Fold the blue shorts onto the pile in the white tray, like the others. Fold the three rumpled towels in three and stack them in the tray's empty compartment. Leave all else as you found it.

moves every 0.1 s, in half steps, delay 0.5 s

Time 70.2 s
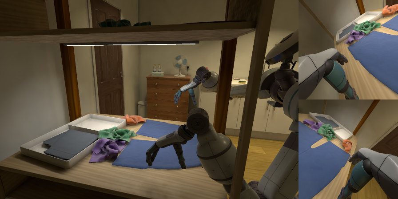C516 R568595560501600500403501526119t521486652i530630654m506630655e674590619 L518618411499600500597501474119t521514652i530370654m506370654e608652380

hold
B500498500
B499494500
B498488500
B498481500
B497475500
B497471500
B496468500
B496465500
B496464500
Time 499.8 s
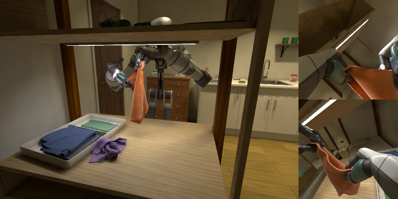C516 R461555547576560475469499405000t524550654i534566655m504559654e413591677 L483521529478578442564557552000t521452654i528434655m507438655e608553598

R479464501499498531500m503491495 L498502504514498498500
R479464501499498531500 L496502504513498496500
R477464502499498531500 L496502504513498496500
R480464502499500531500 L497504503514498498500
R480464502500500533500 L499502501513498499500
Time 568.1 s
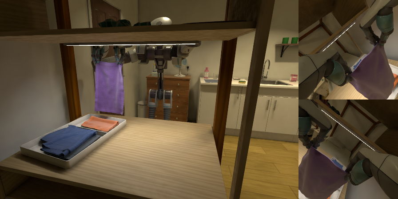C516 R400518578492597479479478405000t522547654i529567655m505560655e365535697 L444518560491597478562522575000t521454654i531439655m506441653e583476587

hold
hold
hold
hold
hold
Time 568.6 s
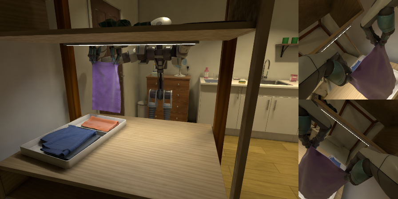C516 R393518583491597479478478405000t522547654i529567655m505560655e362532707 L437518565491597479562522575000t521454654i531439655m506441653e575474587

L500500500
hold
hold
hold
hold
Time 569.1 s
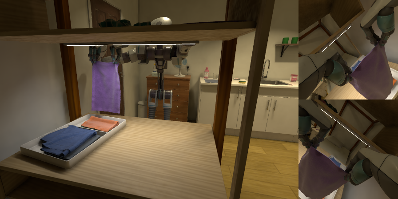C516 R393518583491597479478478405000t522547654i529567655m505560655e362532707 L437518565491597479562522575000t521454654i531439655m506441653e575474587

hold
hold
hold
hold
hold
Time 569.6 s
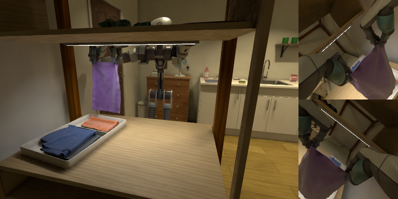C516 R394518583491597479478478405000t522547654i529567655m505560655e362532707 L437518565491597479562522575000t521454654i531439655m506441653e575474587

hold
hold
hold
hold
hold
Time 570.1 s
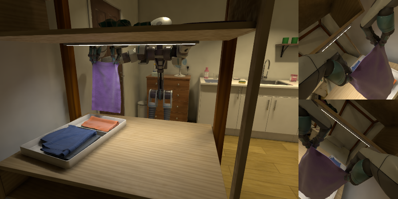C516 R394518583491597479478478405000t522547654i529567655m505560655e362532707 L437518565491597479562522575000t521454654i531439655m506441653e575474587

hold
hold
hold
hold
hold
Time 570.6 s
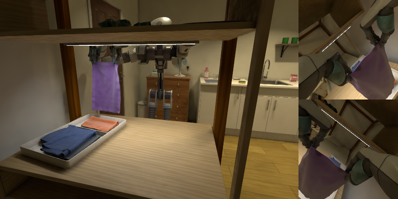C516 R394518583491597479478478405000t522547654i529567655m505560655e362532707 L437518565491597479562522575000t521454654i531439655m506441653e575474587

hold
hold
R499510501501500499500 L500510500501500499500
R499522501503502497500 L497520500504502499500
R497528497 L496526496
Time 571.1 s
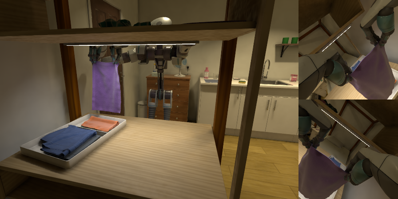C516 R394518583491597479478478405000t522547654i529567655m505560655e362532707 L437518565491597479562522575000t521454654i531439655m506441653e575474587

R495526491 L496524493
R495522488 L496524490
R495522488 L495522488
R494516484 L494518484
R491510478 L492510480
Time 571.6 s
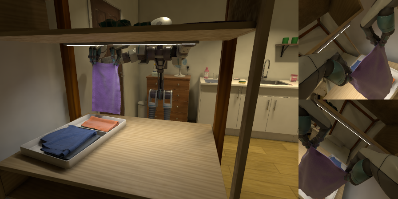C516 R393521583492598481477479405000t522547654i529567655m505560655e362532707 L437521565491598481563520575000t521454654i531439655m506441653e574476587

R491506476 L491506476e490500501
R491506476 L490504474
R488504475 L490502474
R490504477 L491504476
R488502475500500500500 L491504476500500500500
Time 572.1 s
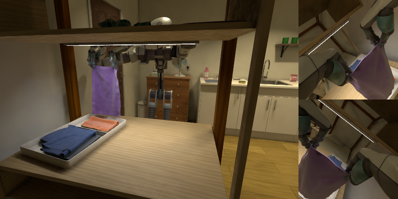C516 R392526579492598481477479405000t522547654i529567655m505560655e363535706 L435526561492598481563520575000t521454654i531439655m506441653e573480586

R490500474 L490504477
R490502474 L488504475
R491504476 L490504474
R490504477 L490504474
R491504476 L491504476e489500502
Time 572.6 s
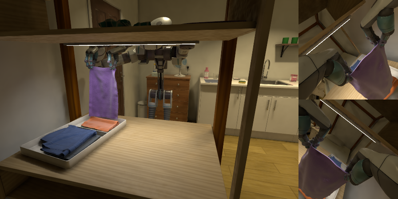C516 R389528573492598481477480405000t522547654i529567655m505560655e364536702 L433527555492598481563520575000t521454654i531439655m506441653e571481586

R491506476 L491506476
R491506476 L491506478
R490512477 L491512478
R491512478 L490510477
R491512478 L491510476
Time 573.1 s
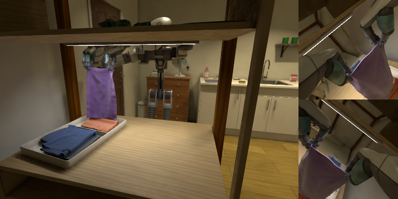C516 R386528567492598481477480405000t522547654i529567655m505560655e366537697 L430528548492598481563520575000t521454654i531439655m506441653e568483586

R492510480 L492512480
R495506486 L496508487
hold
hold
R500500503
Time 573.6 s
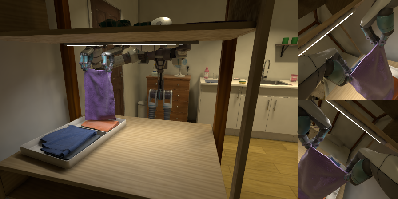C516 R384531560492598481477480405000t522547654i529567655m505560655e368539692 L427531541492598481563520575000t521454654i531439655m506441653e564485586

hold
hold
hold
hold
hold
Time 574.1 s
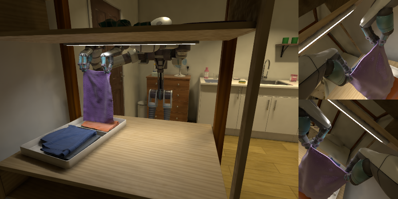C516 R383532558492598481477480405000t522547654i529567655m505560655e369539691 L427531540492598481563520575000t521454654i531439655m506441653e563486586

hold
hold
hold
hold
hold
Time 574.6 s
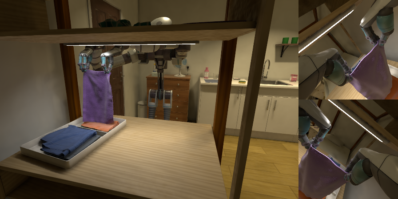C516 R383532558492598481477480405000t522547654i529567655m505560655e369539691 L427532540492598481563520575000t521454654i531439655m506441653e563486586

hold
hold
hold
hold
hold
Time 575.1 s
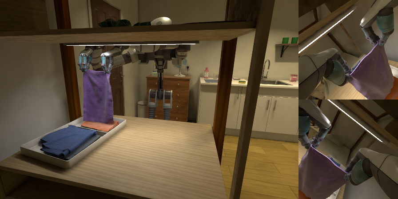C516 R383532558492598481477479405000t522547654i529567655m505560655e369539691 L427532540492598481563520575000t521454654i531439655m506441653e563486586

hold
hold
hold
hold
hold
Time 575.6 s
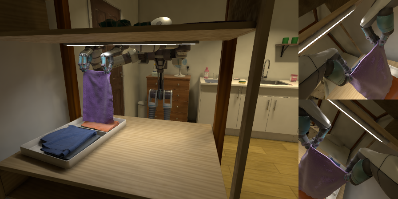C516 R383532558492598481477479405000t522547654i529567655m505560655e369539691 L427532540492598481563520575000t521454654i531439655m506441653e563486586

hold
hold
hold
hold
hold
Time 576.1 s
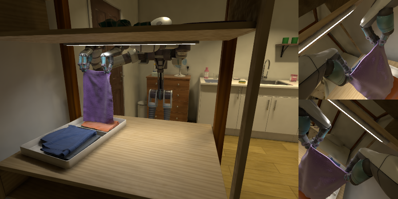C516 R383532558492598481477479405000t522547654i529567655m505560655e369539691 L427532540492598481563520575000t521454654i531439655m506441653e563486586

hold
hold
hold
hold
hold
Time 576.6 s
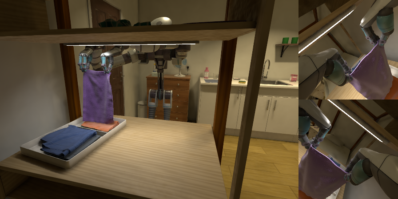C516 R383532558492598481477479405000t522547654i529567655m505560655e369539691 L427532540492598481563520575000t521454654i531439655m506441653e563486586

hold
hold
hold
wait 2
R507490507499500501500 L504488507
R512478516 L509476516497500500500
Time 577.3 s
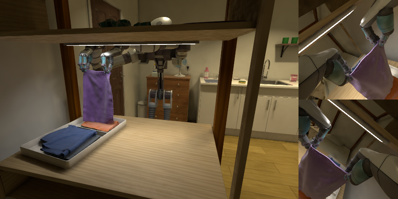C516 R383532558492598481477479405000t522547654i529567655m505560655e369539691 L427532540492598481563520575000t521454654i531439655m506441653e563486586

R515472522496498501500 L515466522496500501500e517474501
R513474523496498501500 L516470523496500501500e518474502
R514480527 L516476526
R514480530499500501500 L514478530
R517488536 L517486536
R518490540 L518490540
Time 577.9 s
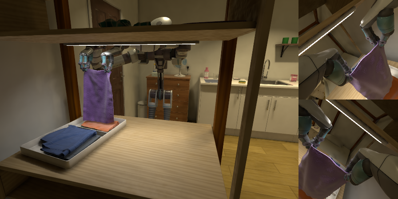C516 R384530559492598480477479405000t522547654i529567655m505560655e368539692 L427529541491598480563521575000t521454654i531439655m506441653e564485586

R517488542 L517490542
R517492542e487486531 L517492542e513484502
R514498539501500499500 L515498537
R514502536 L514500536501498499500
R514504533503500497500 L513504534
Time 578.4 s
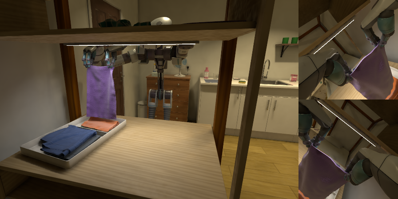C516 R388525568490597478478476405000t522547654i529567655m505560655e366537698 L432523550491597478563523575000t521454654i531439655m506441653e571480586

R513504532 L511504533503500497500
R513506529503500500500 L512506527
R509508524 L510508523
R508512517 L508510517
R504516510 L504514510e503500500
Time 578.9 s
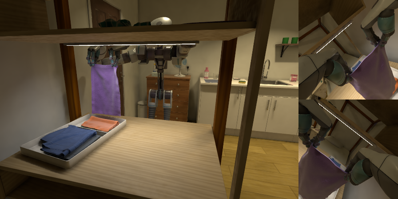C516 R392523577491597478478476405000t522547654i529567655m505560655e363535705 L436522559491597478562523575000t521454654i531439655m506441653e574478586

R501518504501500499500 L501518504e501502501
R500516500 L500518500e500504500
R500518497 L499518499501500499500
R499522496501500499500 L499522496
R497516494501500499500 L497518494503500500500
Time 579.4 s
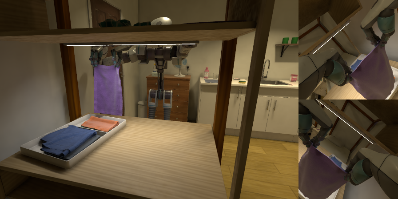C516 R395526585491597479478477405000t522547654i529567655m505560655e362534712 L439524566492597479563521575000t521454654i531439655m506441653e576478586

R496514493 L499514493
R496516490 L496514490
R495512486 L495510486
R492506480501500501500 L491506481
R490502477 L490502477
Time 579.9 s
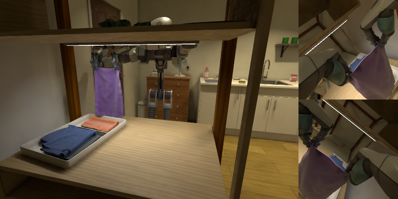C516 R395531584492598480478479405000t522547654i529567655m505560655e362535713 L439529566492598480563520575000t521454654i531439655m506441653e576480586

R490500474 L490502474
R490500474 L490500474e490498501
R490500474 L490500474
R490498474 L490498474
R490500474 L490502474
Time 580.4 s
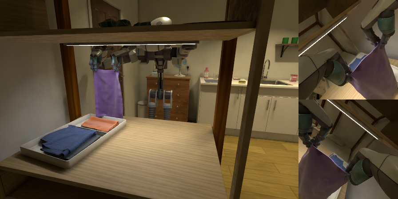C516 R394533581492598481478480405000t522547654i529567655m505560655e363537710 L437532563492598481563520575000t521454654i531439655m506441653e574482585

R490500474 L490500474
R488500473 L490500474
R490500474 L490500474
R490500474 L490500474
R490498474 L488498475e487498501
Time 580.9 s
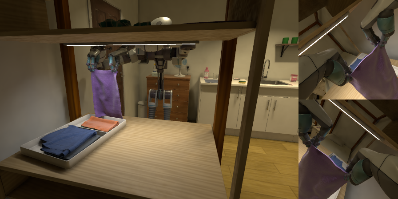C516 R391533575492598481478480405000t522547654i529567655m505560655e364538705 L435532556492598481563520575000t521454654i531439655m506441653e572483585

R490500474 L488500475e486496502
R490500474 L490500474
R488500475 L491500473500500500500
R490502474 L490502474
R490502474 L490504474
